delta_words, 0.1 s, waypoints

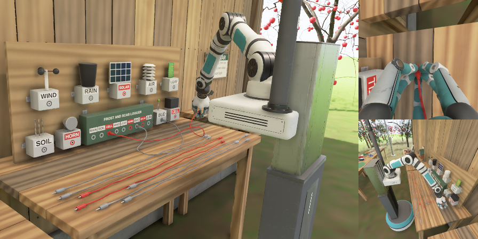R 149 433 1832, 0 88 48, -8 48 -87, 5, tips 0 -15 143, 12 -2 145, 6 7 142, -5 6 142, -9 -3 145. Base. Camera 514, 1 25 97, 100 -6 0

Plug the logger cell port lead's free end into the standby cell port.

R left 32 down 4 near 10 tipaway 11 ccw 25 tipleft 6 open 13t500521485i463510466m481475472r518475473l535512465 B500500500
